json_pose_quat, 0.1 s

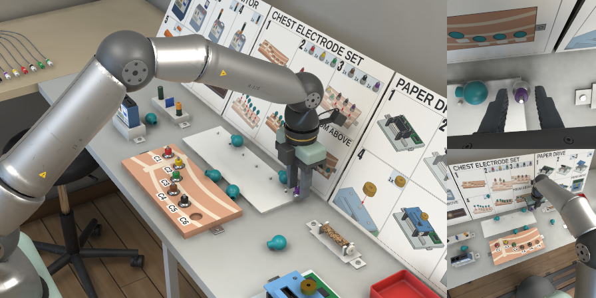R 650 -69 875, 0 0 -100, 0 -100 0, 32. Camera -43 -967 1707, 42 73 -55, 86 -51 -2
{"arm": {"position": [0.650, -0.069, 0.875], "rotation": [0.000, 1.000, 0.000, -0.001], "gripper": 0.032}}

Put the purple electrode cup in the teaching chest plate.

{"arm": {"gripper": 0.000}}
